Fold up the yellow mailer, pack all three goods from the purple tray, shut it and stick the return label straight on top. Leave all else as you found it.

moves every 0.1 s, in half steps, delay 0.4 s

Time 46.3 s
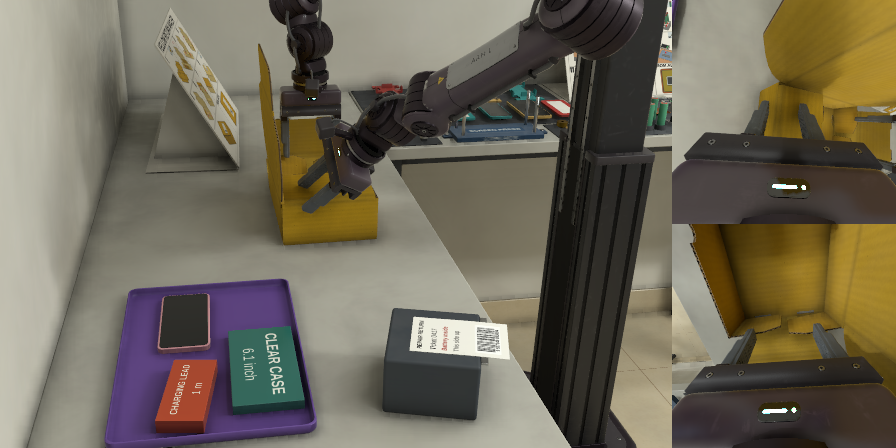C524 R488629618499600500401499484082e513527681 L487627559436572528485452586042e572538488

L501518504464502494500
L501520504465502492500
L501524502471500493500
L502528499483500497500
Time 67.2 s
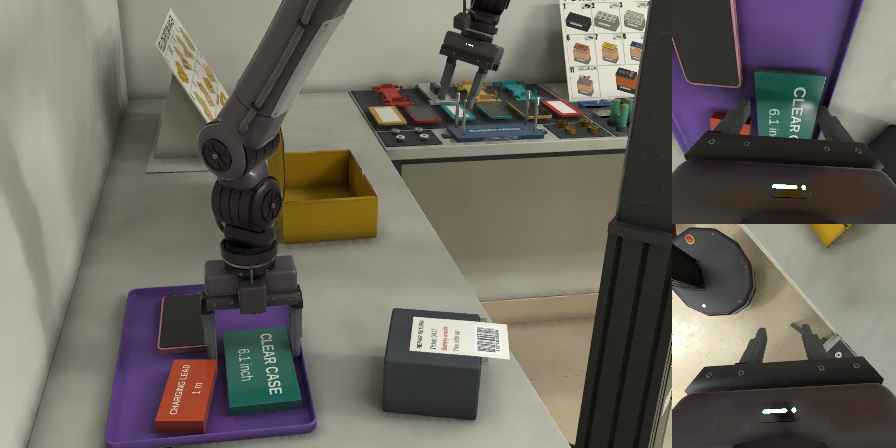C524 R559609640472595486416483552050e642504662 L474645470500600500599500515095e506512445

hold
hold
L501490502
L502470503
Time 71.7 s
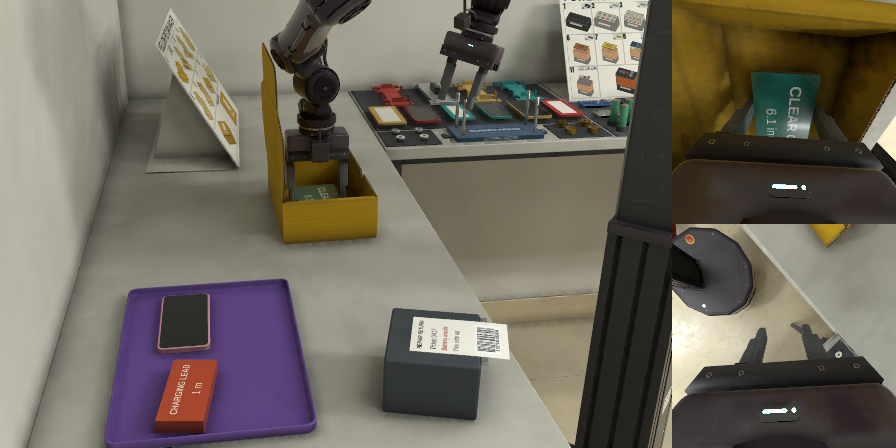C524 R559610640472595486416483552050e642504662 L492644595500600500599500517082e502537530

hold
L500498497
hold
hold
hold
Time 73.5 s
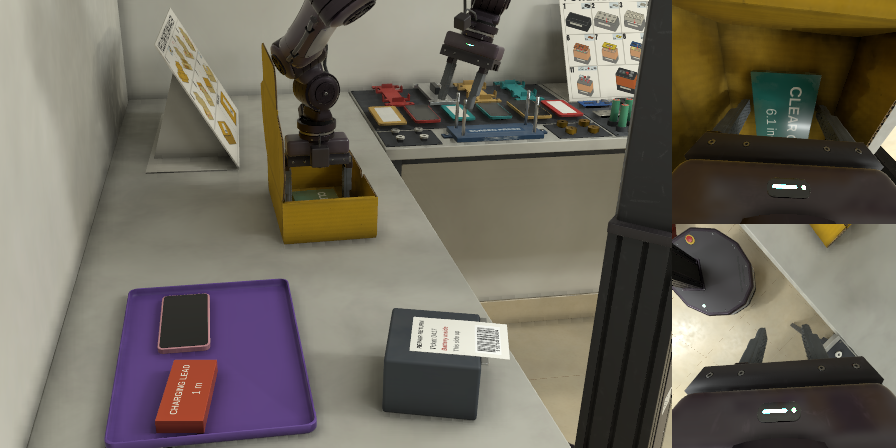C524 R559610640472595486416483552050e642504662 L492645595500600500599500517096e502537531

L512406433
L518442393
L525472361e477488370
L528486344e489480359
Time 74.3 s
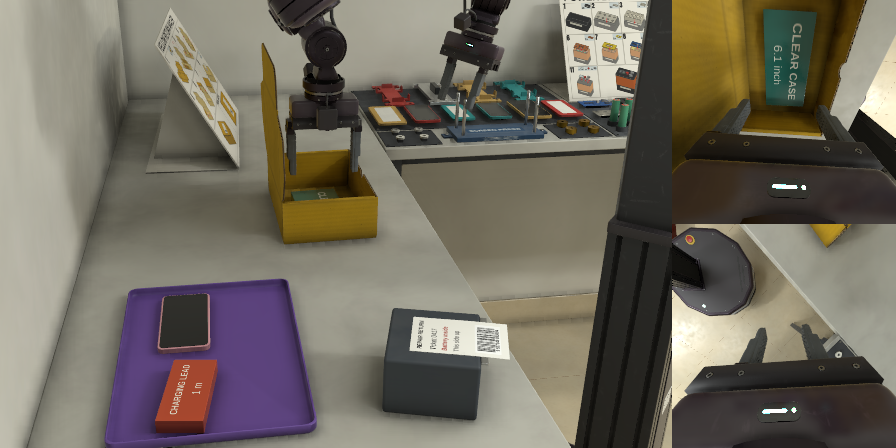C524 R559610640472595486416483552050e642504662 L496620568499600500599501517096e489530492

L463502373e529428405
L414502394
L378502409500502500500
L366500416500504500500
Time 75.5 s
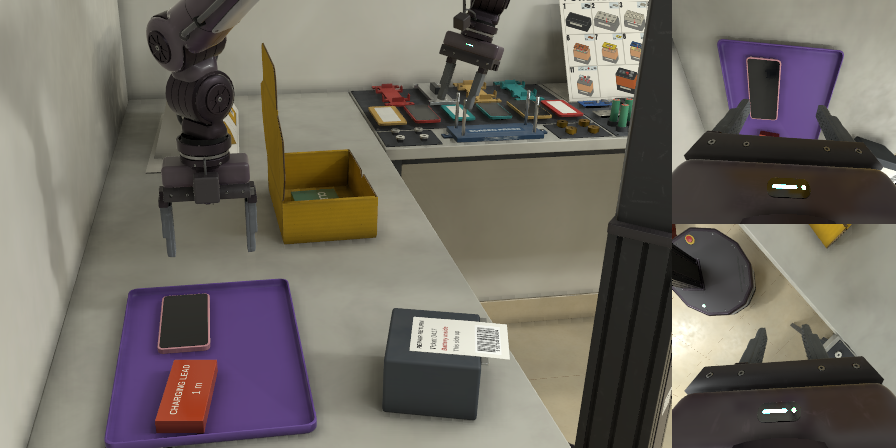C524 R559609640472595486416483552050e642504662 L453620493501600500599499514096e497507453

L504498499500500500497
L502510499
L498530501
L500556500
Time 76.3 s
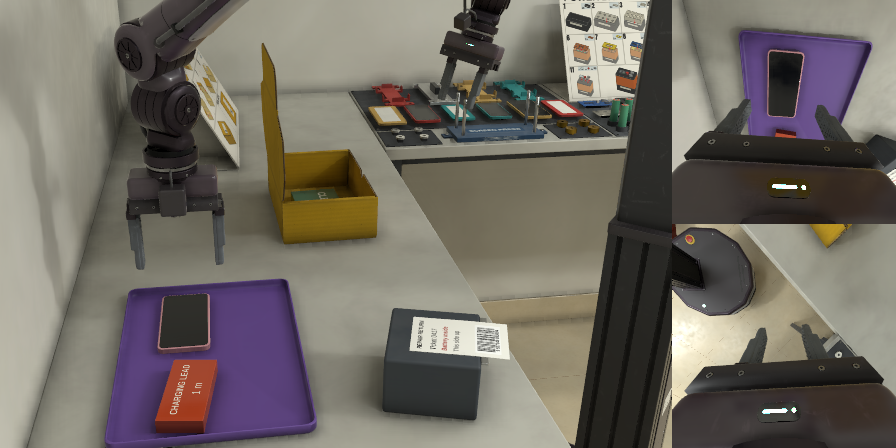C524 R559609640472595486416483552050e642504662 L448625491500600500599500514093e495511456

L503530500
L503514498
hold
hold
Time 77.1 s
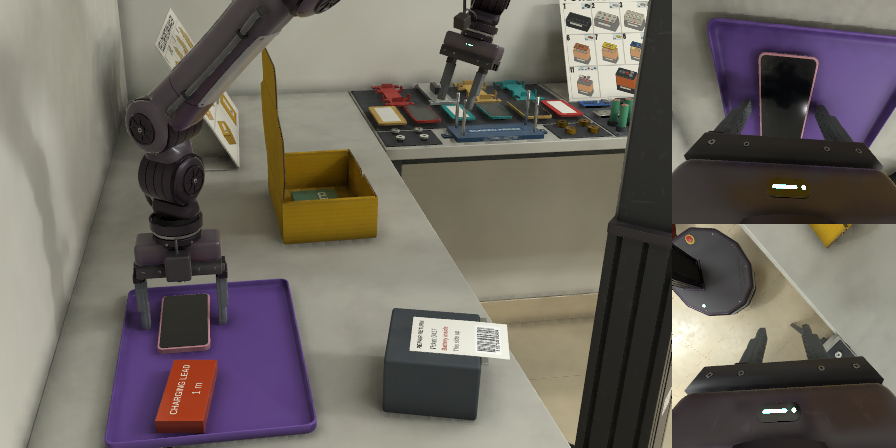C524 R559609640472595486416483552050e642504662 L448645491500600500599500514093e494522466

hold
hold
L502498499500500500460
L502498499500500500460
L502498499500500500460
hold
L503498500500500500466
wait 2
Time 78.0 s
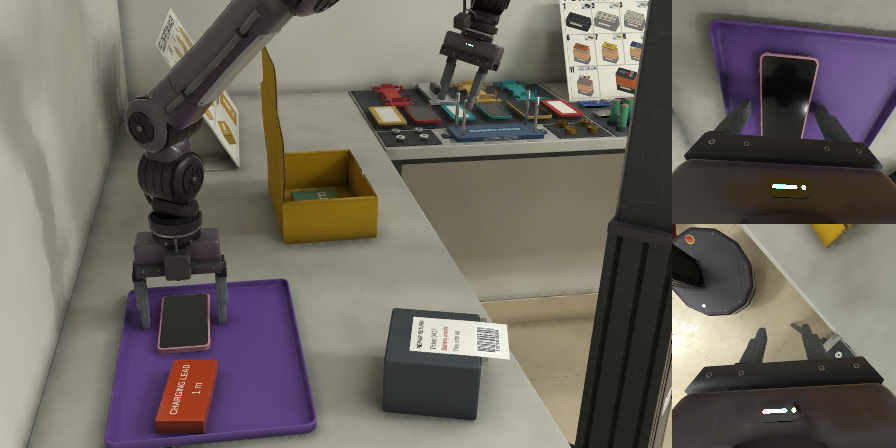C524 R559609640472595486416483552050e642504662 L448645491500600500599500514092e494521466

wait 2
L503486500
L504468502
L522446511
L553428527
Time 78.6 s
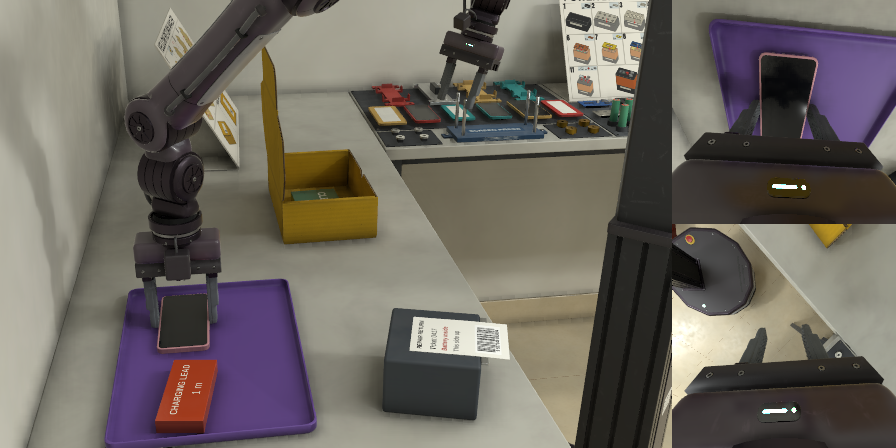C524 R559609640472595486416483552050e642504662 L448645491500600500599500515068e494521466

L584428547
L608440564500498500500
L622456574
L627468577
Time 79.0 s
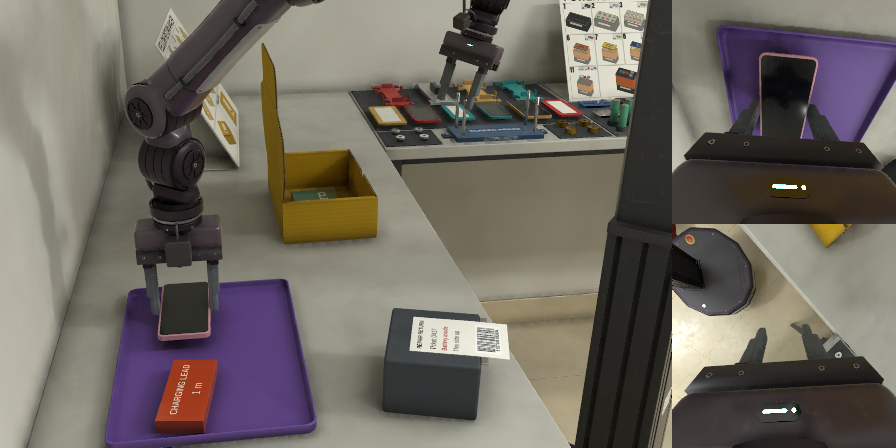C524 R559609640472595486416483552050e642504662 L451637493500600500599500515068e495514458

L628476579502498499500
L627476577e492524523
L607478587e480538545
L571482602500498500500
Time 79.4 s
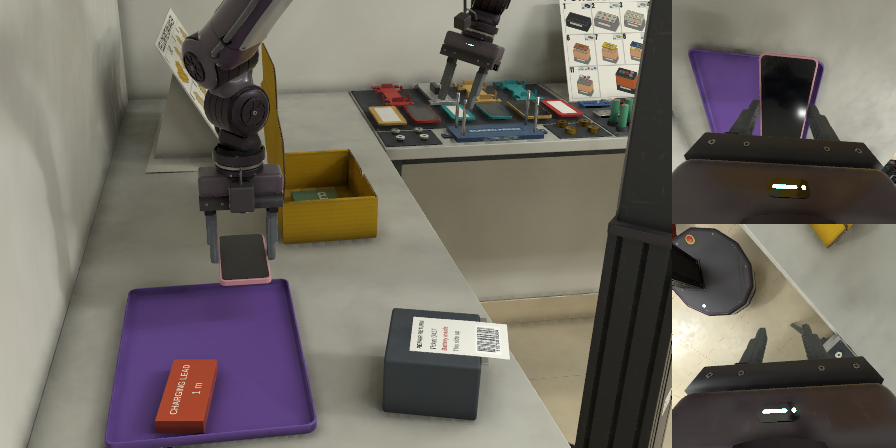C524 R559609640472595486416483552050e642504662 L475625507499600499599501516068e498510452

L530488620
L497496639
L478502647
L475504646
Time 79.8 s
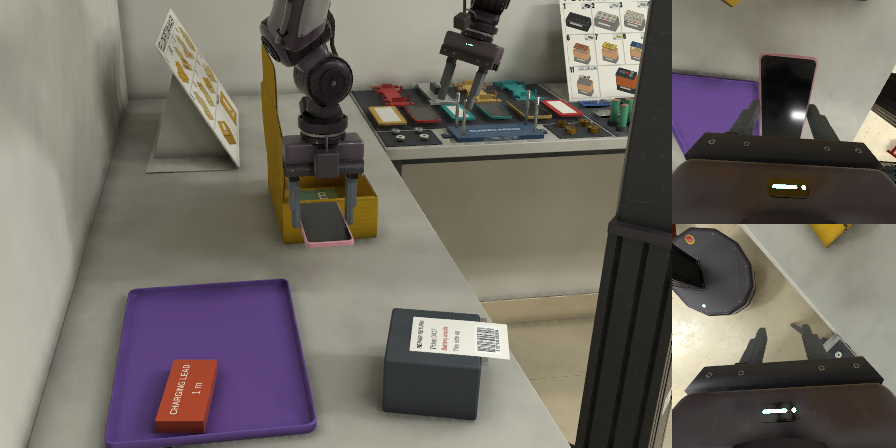C524 R559609640472595486416483552050e642504662 L500620526499600500599501517068e494518462

L477504645
L478506644
L481504623
L485502591
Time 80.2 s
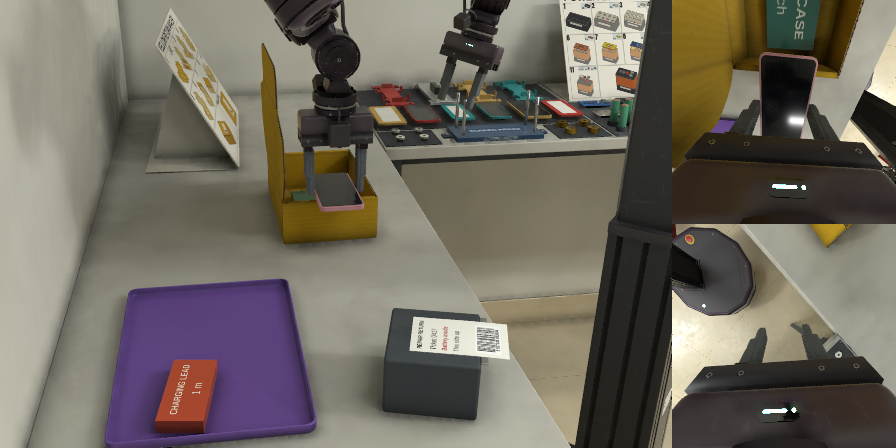C524 R559610640472595486416483552050e642504662 L498620557500600499598500518068e490531490

L491500553
hold
hold
hold
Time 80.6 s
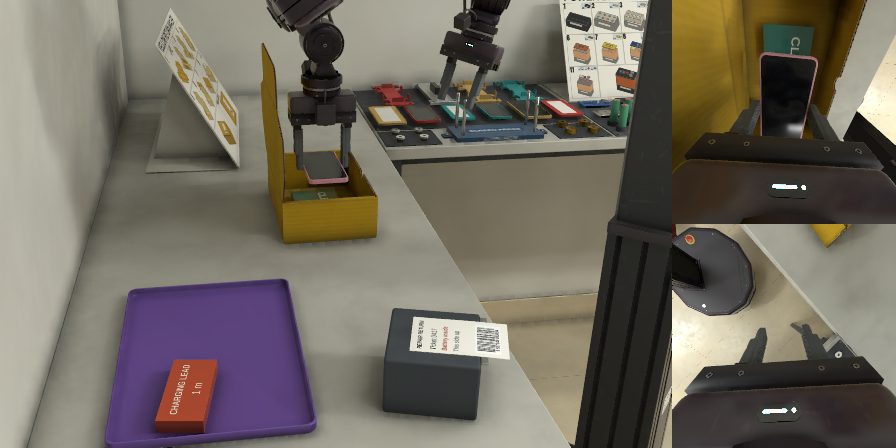C524 R559610640472595486416483552050e642504662 L493621587500600499598500518068e493532517

L500498497
hold
L502502499
L500516497
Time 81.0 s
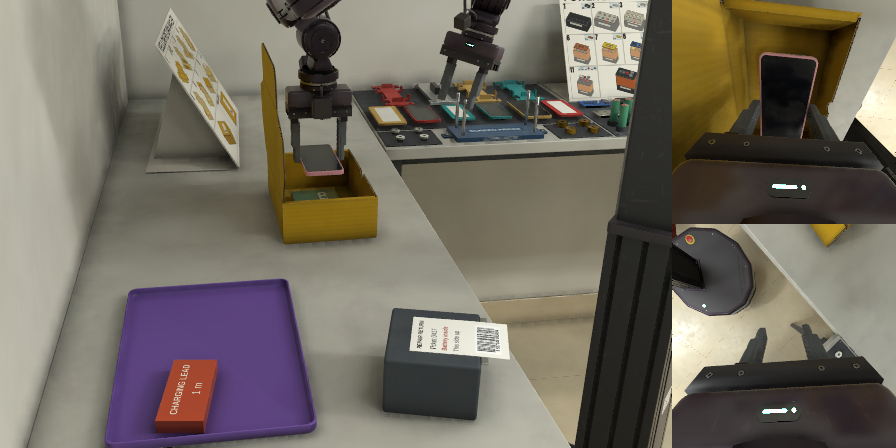C524 R559609640472595486416483552050e642504662 L492622591500600500598501518068e493532520

L500534497
L502554496
L500568497
L500564497e519512523
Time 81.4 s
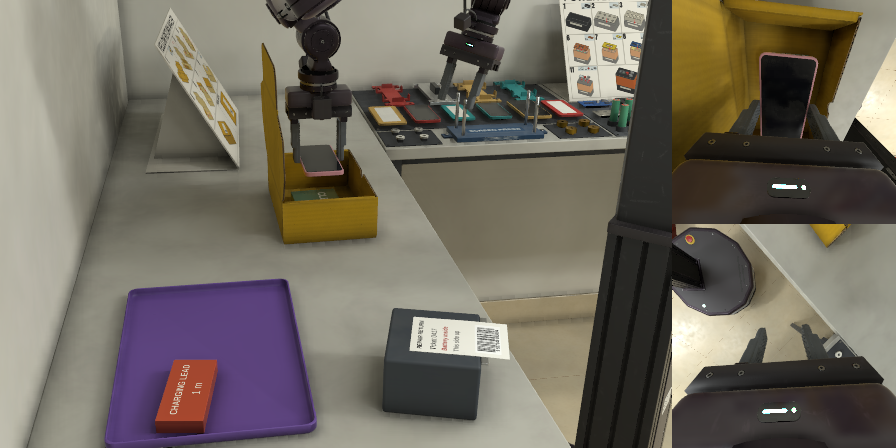C524 R559610640472595486416483552050e642504662 L492622591500600500598501518068e494533520

L500550497
L500530497
L502514496
L500504497
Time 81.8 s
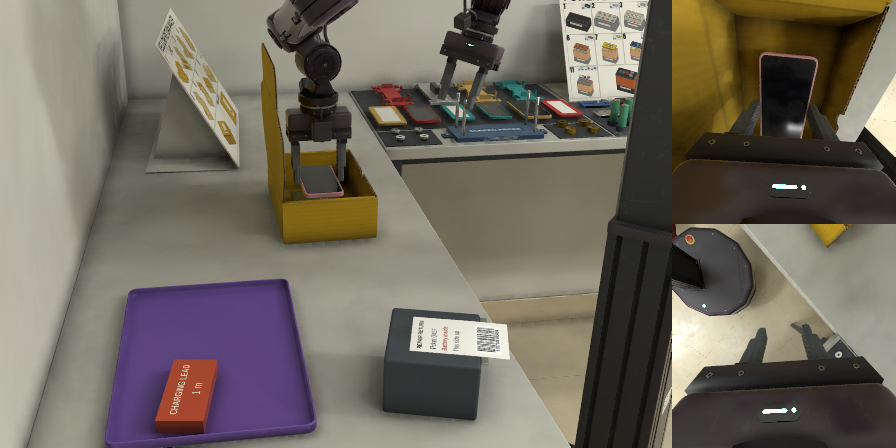C524 R559610640472595486416483552050e642504662 L493636591500600499598500518068e498536524

hold
hold
L500498497500500500500
hold
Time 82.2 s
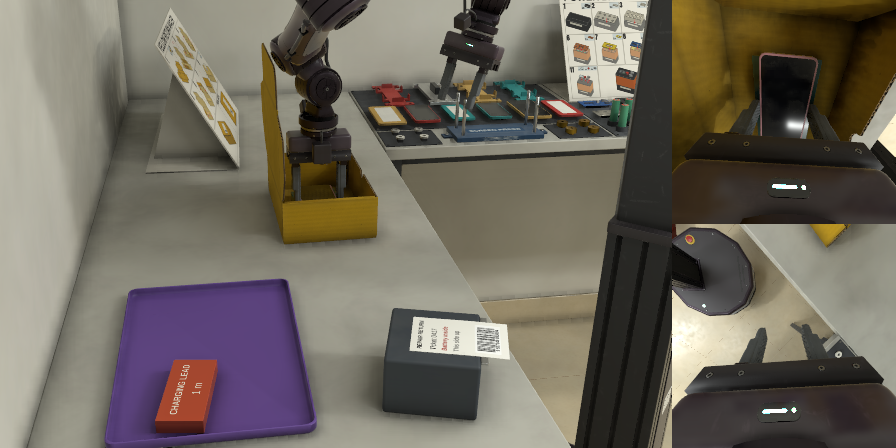C524 R559609640472595486416483552050e642504662 L492642591500600500598500518068e499537525

hold
hold
hold
L500498497500500500514
hold
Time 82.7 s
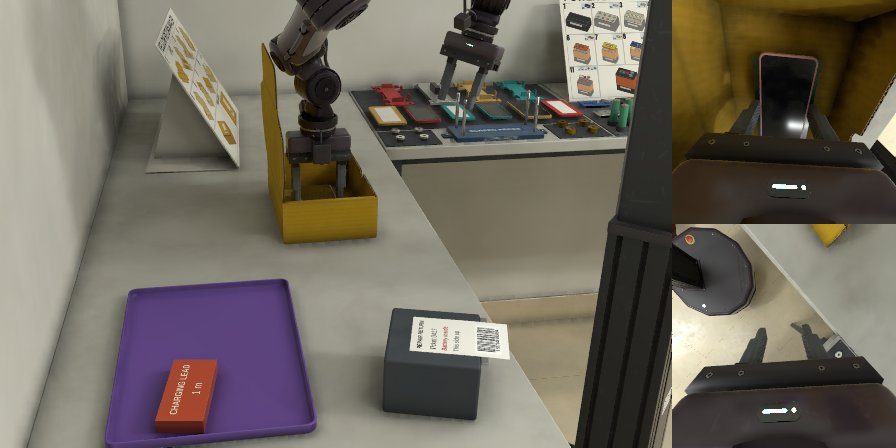C524 R559610640472595486416483552050e642504662 L492642591500600500598500517068e499537525

hold
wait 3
L500488497
L502464496
L503438491
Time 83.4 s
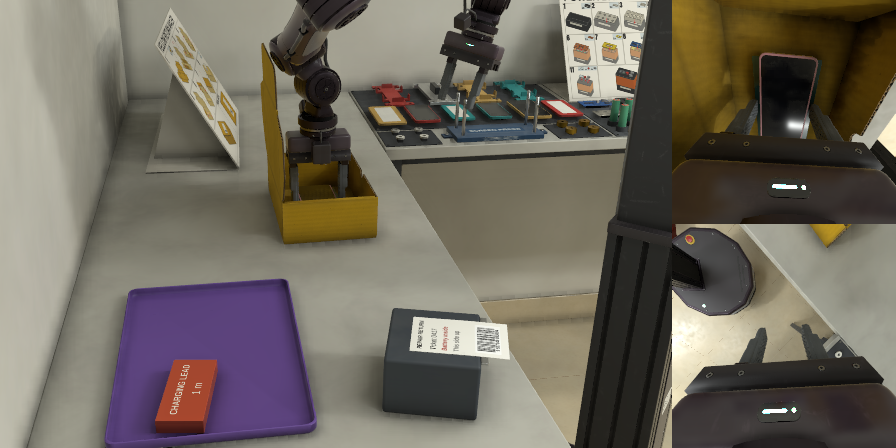C524 R559610640472595486416483552050e642504662 L492642591500600500598500517082e499537525

L503414481
L507414454
L515444409
L523472372
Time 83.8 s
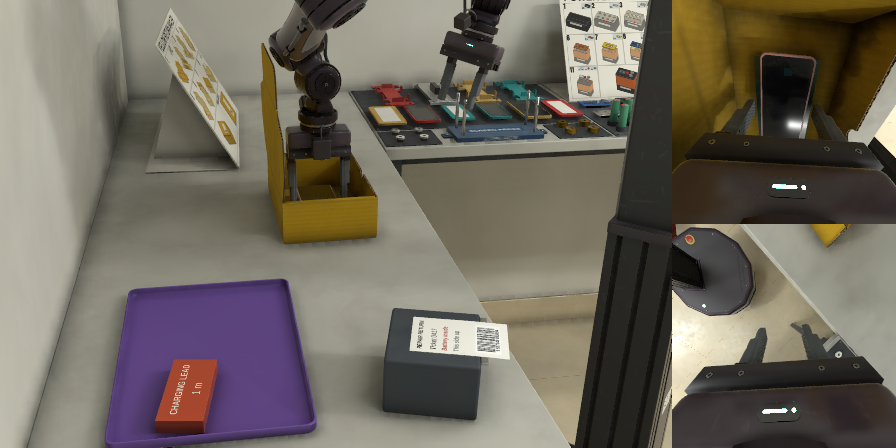C524 R559610640472595486416483552050e642504662 L493636591500600500598500517082e496535522

L526486355e489484369
L527492350e497472366
L527494350
L524496352
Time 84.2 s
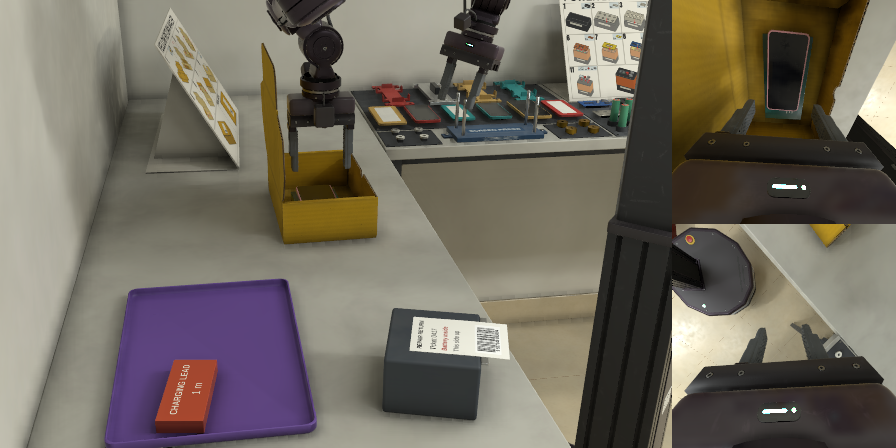C524 R559610640472595486416483552050e642504662 L495622577500600500598500517082e490533502

L518500354
L501502358500502500500
L468502364500506500500
L443500369500508500500
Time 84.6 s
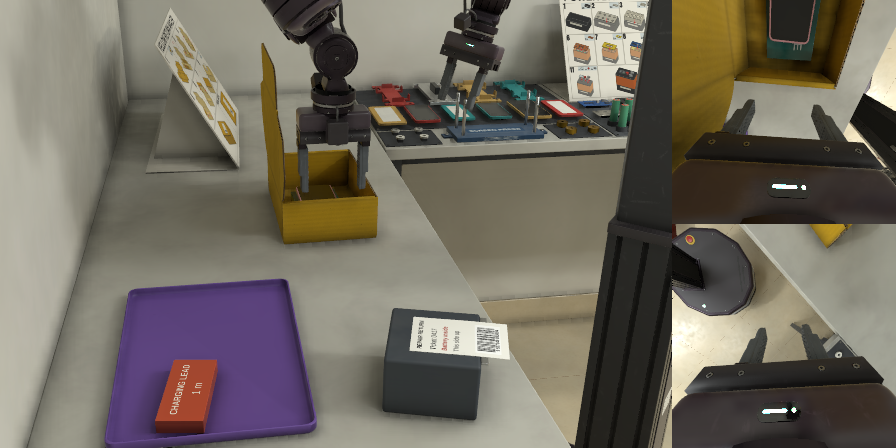C524 R559609640472595486416483552050e642504662 L500619545500600500598500517082e492525471

L430500371500508500500
L425500374502508499500
L424498373500508500500
L424498373500508500500
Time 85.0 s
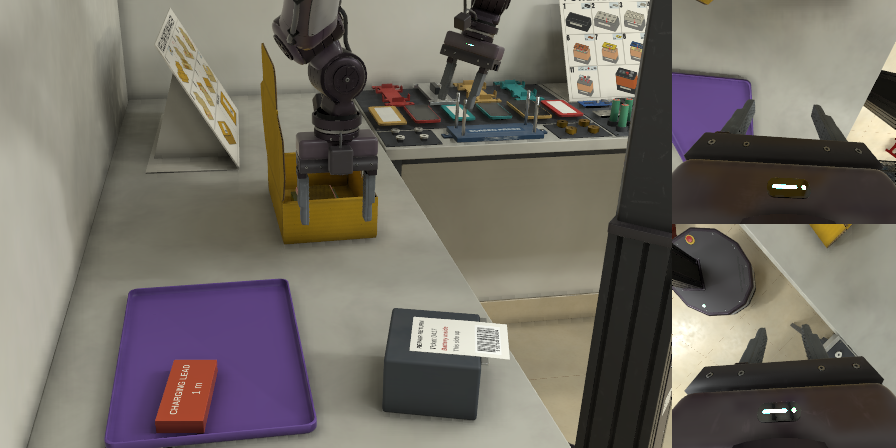C524 R559609640472595486416483552050e642504662 L497620514500600500599500515082e500507449

L426498373500508500500
L425498374500508500500
L425498374500508500500
L434498388498506501500
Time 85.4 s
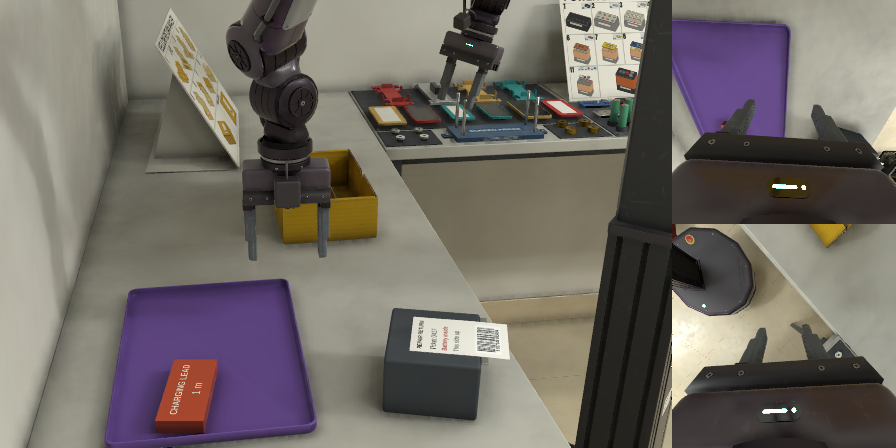C524 R559609640472595486416483552050e642504662 L478620482500600500600500508082e506494441

L449498413500504503500
L470498446
L490498478500502500500
hold
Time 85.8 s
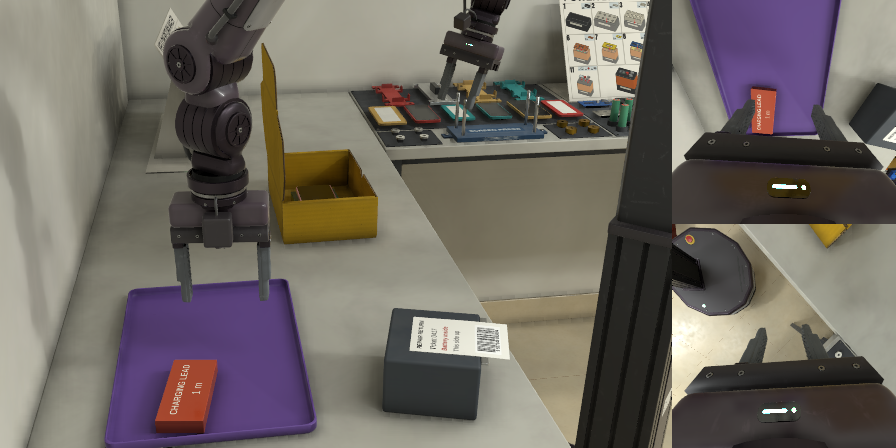C524 R559609640472595486416483552050e642504662 L463620457501600500600499502082e507492440

L504496502498500501500
hold
hold
hold
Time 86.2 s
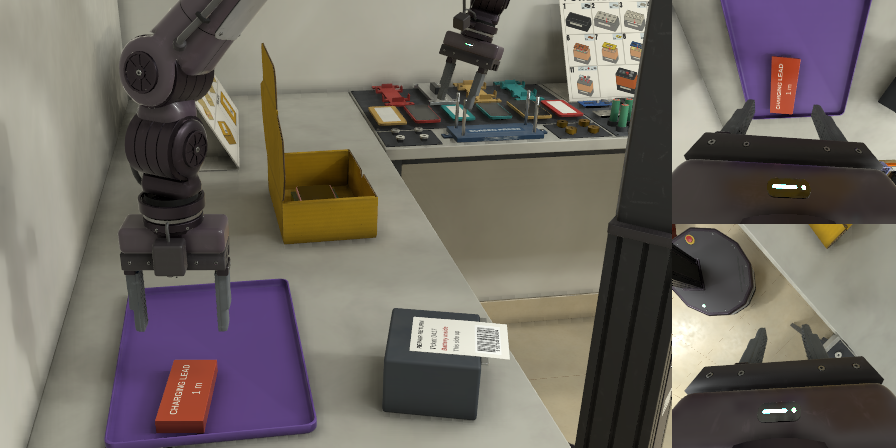C524 R559609640472595487416483552050e642504662 L457620448500600501600500500082e506493441

L503500500
hold
hold
hold
L503518500500500500497
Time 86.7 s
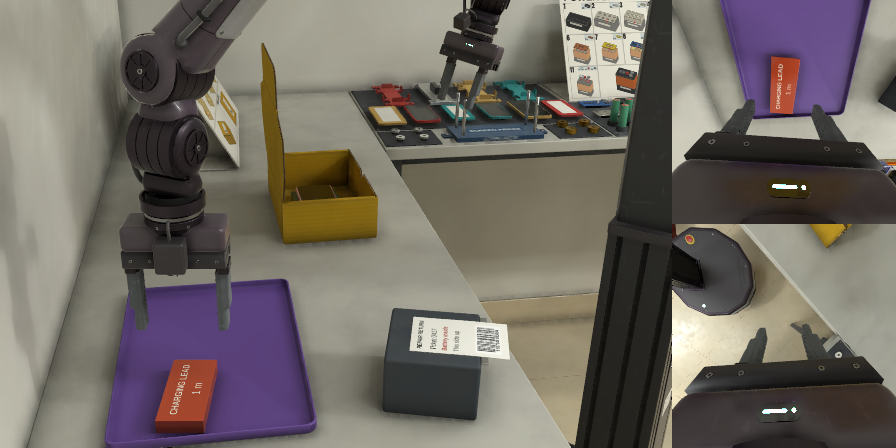C524 R559609640472595486416483552050e642504662 L457620448500600500600500500082e506493441

L503540500
L502566499
L499582498e478566532
L501580502e479564536
L500564503
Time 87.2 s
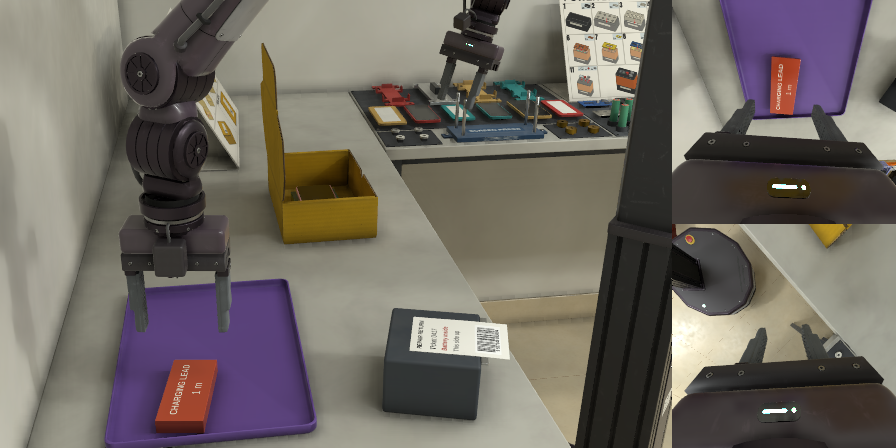C524 R559609640472595486416483552050e642504662 L457623448500600500600500500082e505497442

L504544499
L504524499
hold
L503500500
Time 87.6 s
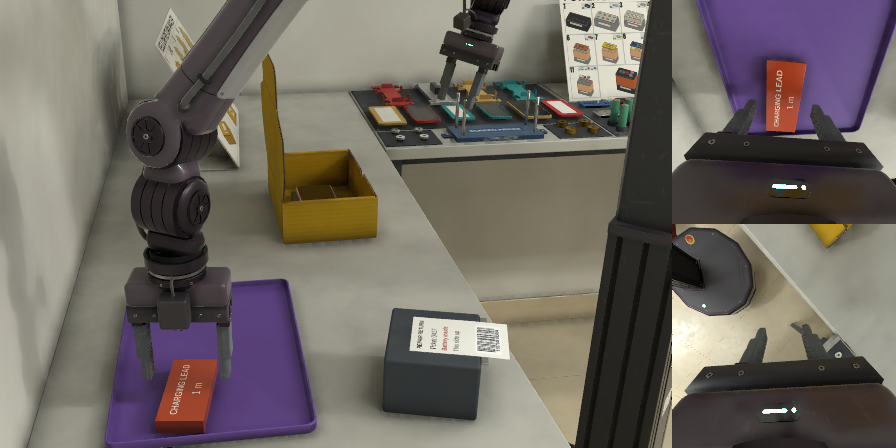C524 R559609640472595487416483552050e642504662 L456642448500600500600500500079e501510449

hold
hold
L503498500500500500460
hold
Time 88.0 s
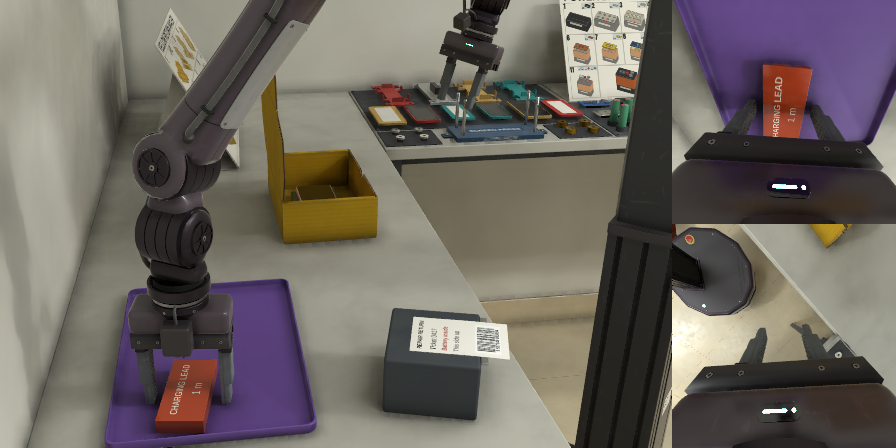C524 R559609640472595486416483552050e642504662 L457645448500600500600500500079e501514451

hold
hold
hold
hold
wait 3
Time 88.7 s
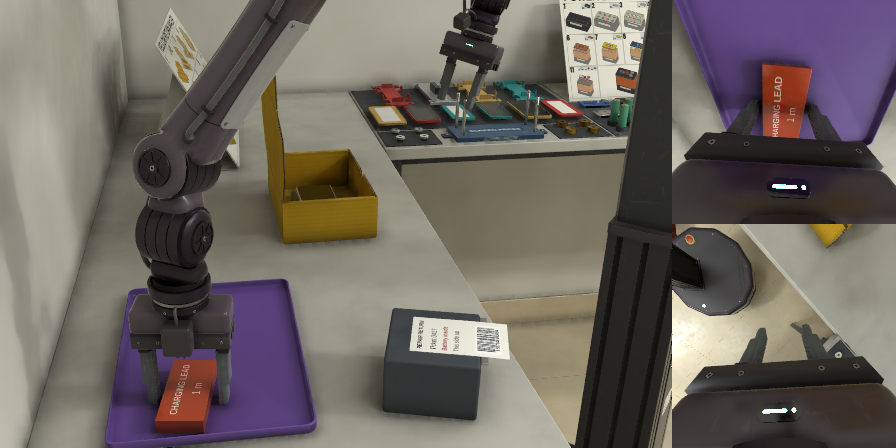C524 R559609640472595486416483552050e642504662 L457645448500600500600500500058e501514451

hold
L503494500
L503478500
L506458508
L525440539500496500500
L546432573500494500500
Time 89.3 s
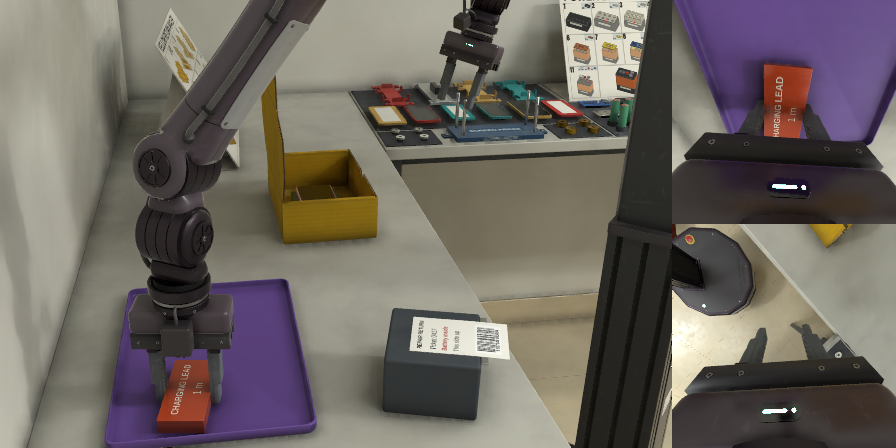C524 R559609640472595486416483552050e642504662 L457645448500600500600500500052e501513451

L564438602500494500500
L576452620500494500500
L583466630502492499500
L583476633502492499500
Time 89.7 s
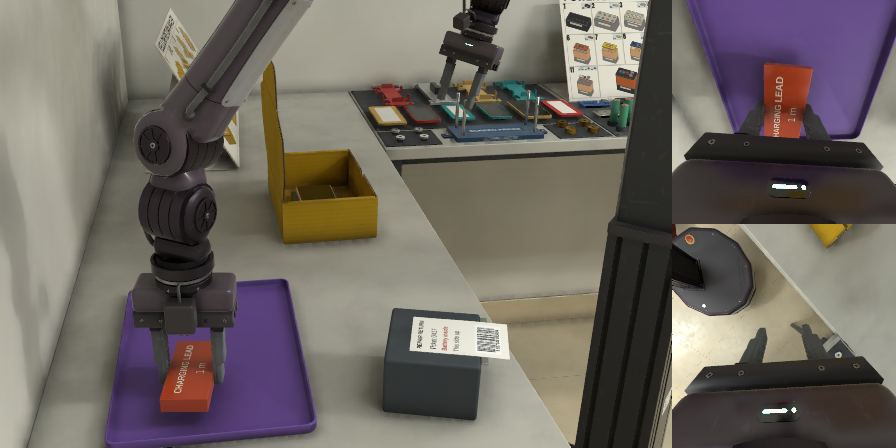C524 R559609640472595487416483552050e642504662 L460635453500600500600500502052e503501444

L583482633500492500500
L583482633500492500500
L584482631502492499500
L580482632502492499500e467566554
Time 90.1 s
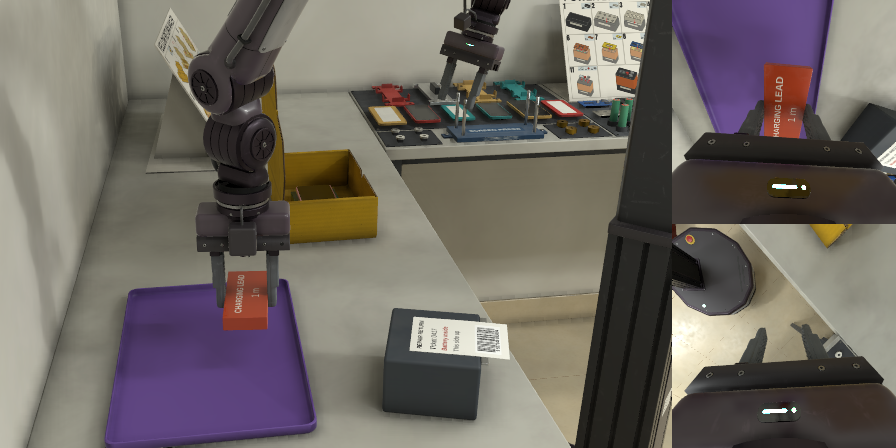C524 R559609640472595486416483552050e642504662 L477625480500600500600500508052e504498443

L565484635500494500500
L543486638500494500500
L513492645
L486498648
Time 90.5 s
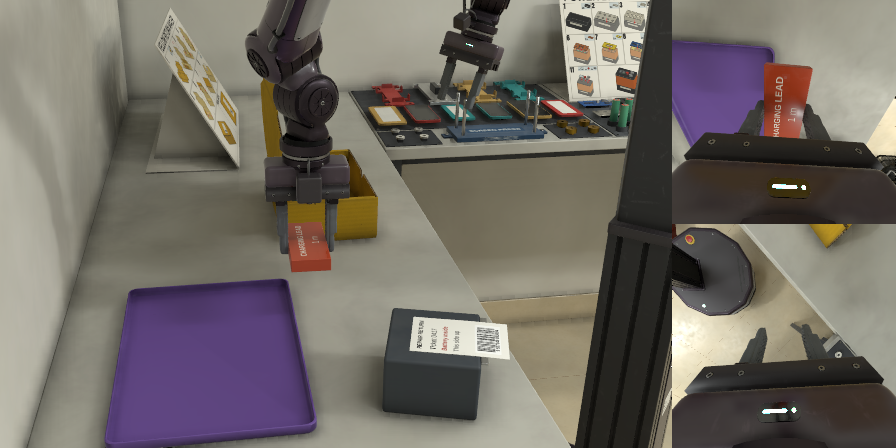C524 R559609640472595486416483552050e642504662 L495622510500600500599500514052e499509451

L476502651
L477504652
L477506652
L477506645e506506649
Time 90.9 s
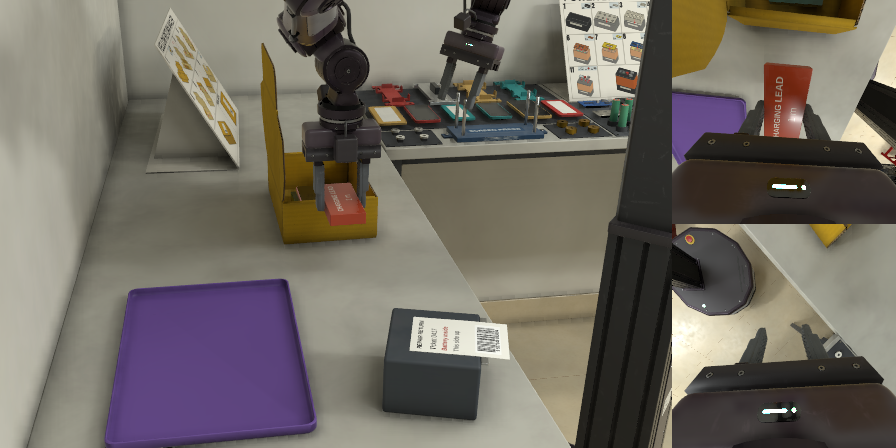C524 R559609640472595486416483552050e642504662 L501620542500600500598500518052e492527475

L482504617
L488502581
L495502538
L497498507
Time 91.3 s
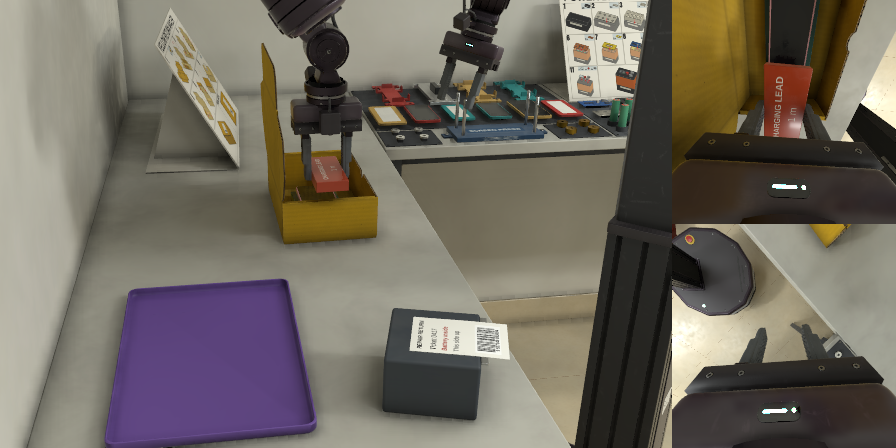C524 R559610640472595486416483552050e642504662 L495621576500600500598500518052e491533508

L499498496
hold
L502504499
L502524499
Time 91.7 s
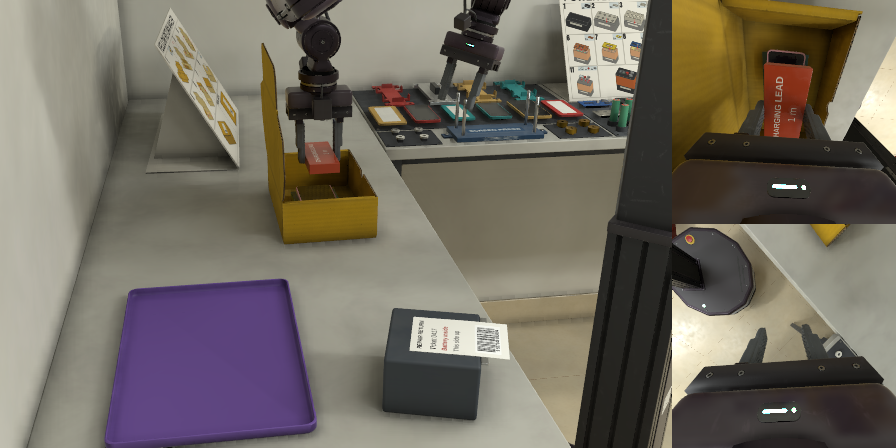C524 R559610640472595486416483552050e642504662 L493622591500600500598500518052e493532520

L500548497
L500566497
L499574496
L501556494
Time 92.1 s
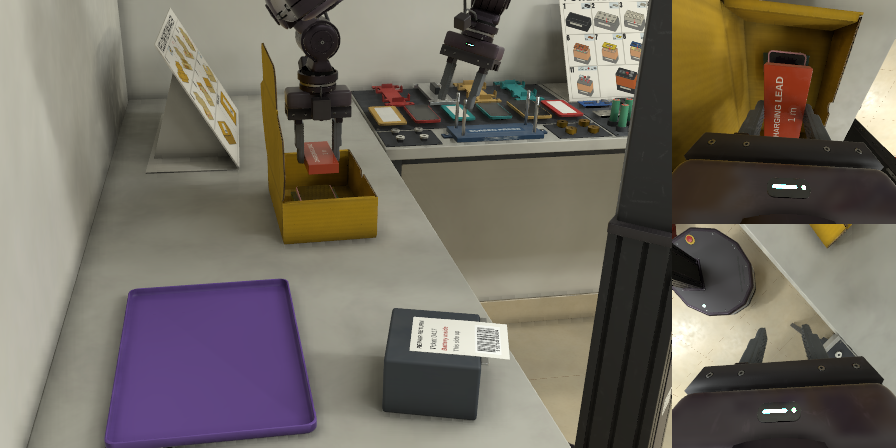C524 R559610640472595486416483552050e642504662 L492623591500600500598500518052e494533520

L500530497
L500512497
hold
hold
